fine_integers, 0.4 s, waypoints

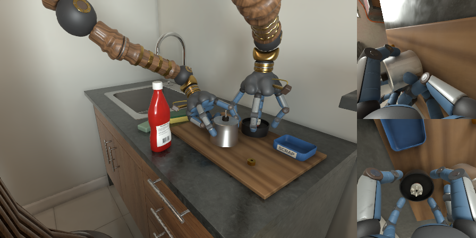R 771 -280 59, 0 0 -100, -44 90 0, 102, tips 0 -61 178, 61 0 178, 0 61 178, -61 -1 178. L 640 -216 21, -7 -78 -62, -67 50 -56, 13, tips 0 -37 112, 71 2 179, -2 -70 179, 22 0 131. Base. Camera 140 -651 365, 55 73 -40, 80 -61 -2
77081,-28029,5878,-7050,30590,-8,10246,0,-6100,17842,6083,-46,17835,25,6106,17836,-6066,-101,17847,63977,-21615,2064,8696,-23859,11152,1321,0,-3714,11198,7124,211,17882,-211,-6995,17866,2201,-21,13070,0,0,0

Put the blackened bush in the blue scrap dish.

77023,-28043,8372,-7102,30643,-33,11096,0,-6446,17841,6470,-46,17836,26,6494,17837,-6453,-51,17848,63998,-21624,1866,8724,-23904,11053,50,0,-3394,12233,5153,-888,17606,804,-5092,17604,2651,44,11810,-4,41,-1
